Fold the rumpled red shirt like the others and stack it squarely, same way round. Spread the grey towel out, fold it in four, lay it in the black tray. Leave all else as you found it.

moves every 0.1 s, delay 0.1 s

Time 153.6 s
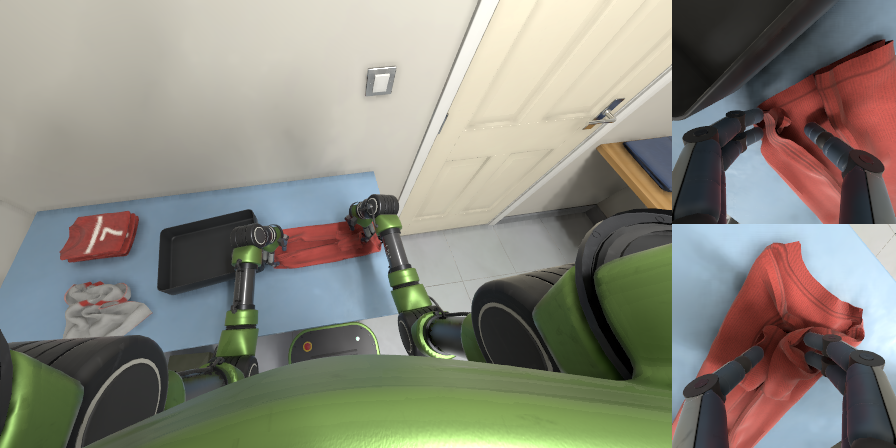C563 R524713350502600492575493434044t500469645i512530646m488530646e554657259 L450716329501599489545510589045t500531646i512470647m488470647e447657233 E492562

R500499505504500501500 L499499507506500501500
R500499505 L499499507
R499499505502500500500 L499500507503500500500
R499499506 L499500508
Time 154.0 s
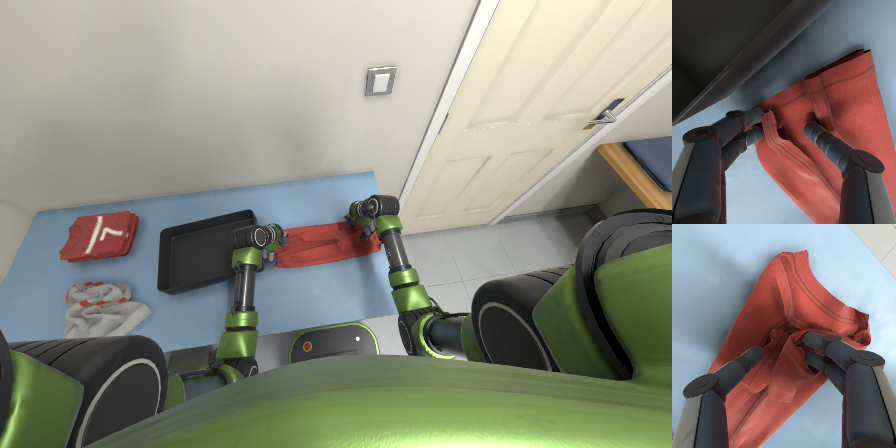C563 R524712353501600496575497434044t500469645i512530646m488530646e554657259 L450716332500600495545504589045t500531646i512470647m488470647e447657233 E492562

R499499506 L499500509
R499499506 L499499508
R499499506 L498499508
R499499506 L498499508
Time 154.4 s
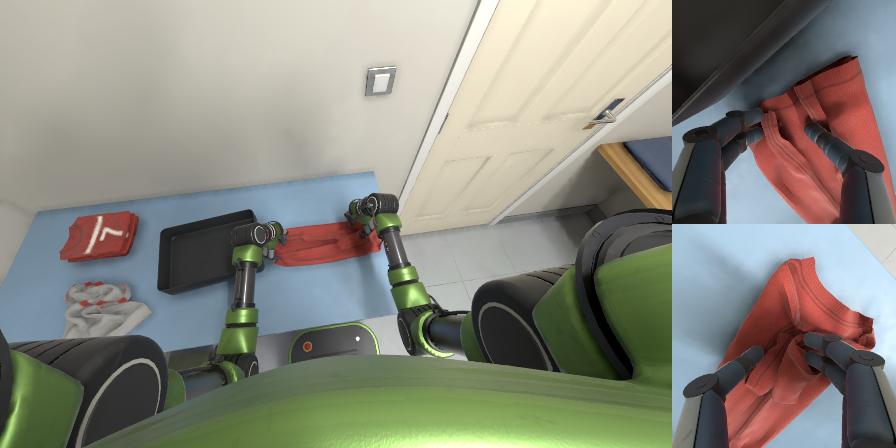C563 R524712355501600497575497434044t500469645i512530646m488530646e554657261 L449716335500600496545503589045t500531646i512469647m488470647e447657235 E492562

R499499505 L499499507
L499499505
hold
R500499500
